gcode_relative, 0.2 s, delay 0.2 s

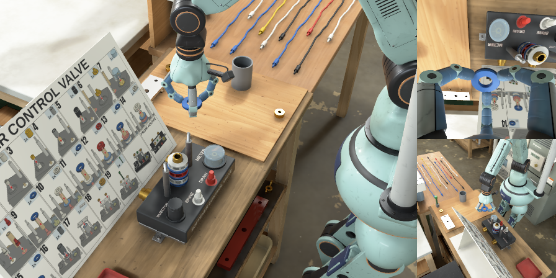R 432 166 178, 0 0 -100, 46 89 0, 41, tips 0 -31 133, 24 14 132, -24 14 133. Base. Camera -49 1047 1067, 31 -63 -71, -89 -45 1

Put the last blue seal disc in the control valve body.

G91 G1 X-10.1 Y39.3 Z-8.0 A-0.5 B-0.1 C-0.8 S26.5
